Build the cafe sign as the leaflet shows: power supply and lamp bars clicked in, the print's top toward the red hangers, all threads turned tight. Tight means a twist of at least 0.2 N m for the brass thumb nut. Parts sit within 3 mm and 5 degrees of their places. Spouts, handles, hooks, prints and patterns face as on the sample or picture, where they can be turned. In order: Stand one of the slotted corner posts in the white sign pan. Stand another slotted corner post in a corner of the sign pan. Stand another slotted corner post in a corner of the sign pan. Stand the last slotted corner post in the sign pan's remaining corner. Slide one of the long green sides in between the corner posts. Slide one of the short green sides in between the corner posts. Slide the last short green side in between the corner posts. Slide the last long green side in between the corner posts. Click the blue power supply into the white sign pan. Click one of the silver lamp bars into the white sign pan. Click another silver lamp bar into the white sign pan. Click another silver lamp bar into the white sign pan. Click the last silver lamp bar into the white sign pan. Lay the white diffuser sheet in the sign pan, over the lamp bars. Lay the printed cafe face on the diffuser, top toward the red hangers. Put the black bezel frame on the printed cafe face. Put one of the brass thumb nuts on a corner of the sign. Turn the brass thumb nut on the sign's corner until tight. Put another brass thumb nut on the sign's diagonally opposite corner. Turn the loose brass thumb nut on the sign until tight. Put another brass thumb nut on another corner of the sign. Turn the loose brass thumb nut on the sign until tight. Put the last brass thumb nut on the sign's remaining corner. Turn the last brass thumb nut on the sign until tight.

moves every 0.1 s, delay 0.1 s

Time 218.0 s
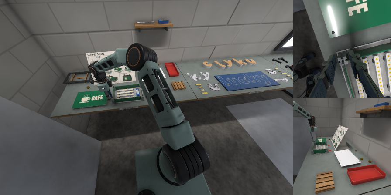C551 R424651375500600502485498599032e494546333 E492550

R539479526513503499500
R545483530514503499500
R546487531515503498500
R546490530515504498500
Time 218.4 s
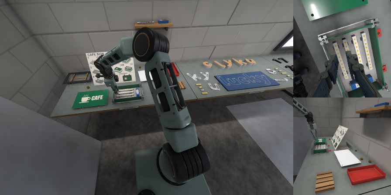C551 R439642385501598520488480597022e503533328 E492550

R546492530515504497500
R546494531515503497500
R546496531515503497500e505488490
R547498531516504497500e501491491
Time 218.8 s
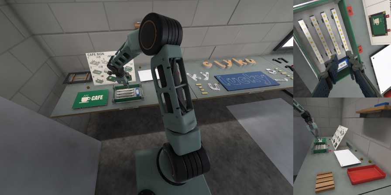C551 R459638399506591541492459591022e508525321 E492550

R547499530516504497500
R546499530516504496500
R547500531515504496500
R547503531515503496500e493508506
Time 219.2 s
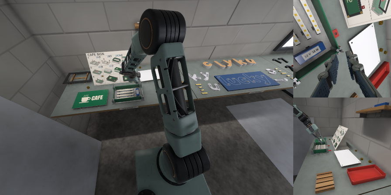C551 R480638413512578561495439579022e506522318 E492550

R547505530515503496500e500512513
R547505531516504495500
R546507531516504495500
R545510531516503496500
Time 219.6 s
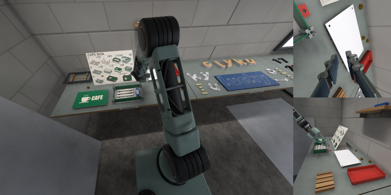C551 R500639426520562576495424564022e506527323 E492550

R544513530515503496500
R539518526514503496500
R531521521511503497500
R519519513507502498500
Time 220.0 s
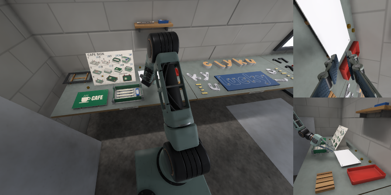C551 R519645438527544586492412547022e511539335 E492550

R509514506
R503508502502500499500
hold
hold
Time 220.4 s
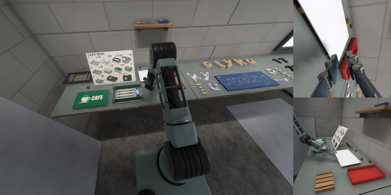C551 R524651442529537588491409541022e513548341 E492550

R499499500
hold
hold
R499506501
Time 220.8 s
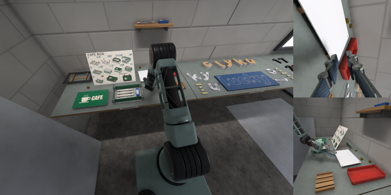C551 R524651442529537588491409541022e513548341 E492550

R499513502
R499522504
R499527505
R499524505
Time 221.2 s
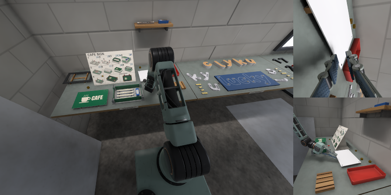C551 R524658444529537588491409541022e513553343 E492550

R499516504
R498507507
R498501511
R498500511
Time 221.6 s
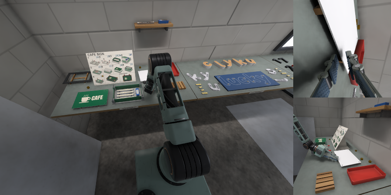C551 R523664447529537588491409541021e512560346 E492550

R498501509
R499502504
R500504500
hold
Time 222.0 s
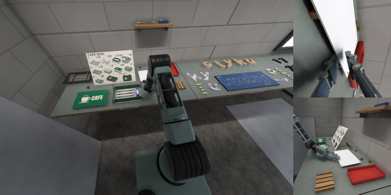C551 R522664449529537588491409541021e512562346 E492550

hold
hold
R500501500500500500478
hold
hold
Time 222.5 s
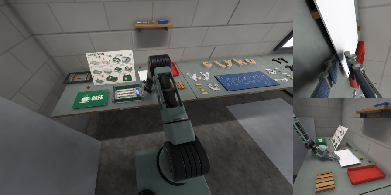C551 R522665449529537588491409541020e512563346 E492550

hold
hold
hold
hold
